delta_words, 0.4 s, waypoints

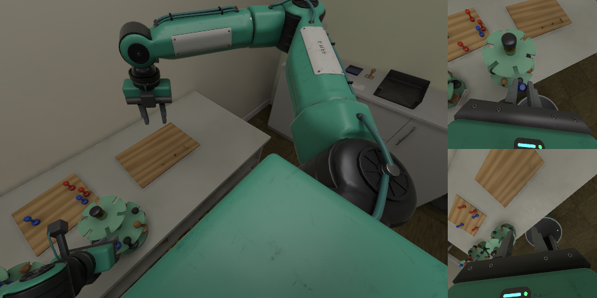R -205 369 414, -11 99 -1, 97 11 20, 39. L -310 542 117, -12 82 56, 98 0 21, 19. Base. Camera 770, 0 78 63, 100 0 0

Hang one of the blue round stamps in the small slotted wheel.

R right 0 L left 26 away 33 tipaway 0 close 5 B500500500
